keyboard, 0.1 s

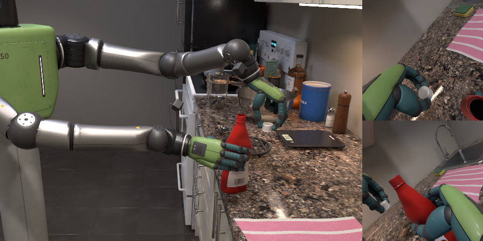R 168 388 907, 86 28 43, 48 -14 -87, 42, tips 16 18 124, 20 76 125, 4 74 125, -12 71 121, -27 88 110. L 255 332 966, 0 100 1, -97 0 25, 22, tips 15 -28 124, 24 -66 125, 7 -65 125, -10 -42 56, -22 -42 51. Camera 510, 1 32 95, 100 -3 0

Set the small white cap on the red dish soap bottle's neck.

R> x14 thumb -1 0 0 L> a7 r15 s6 q4 x15
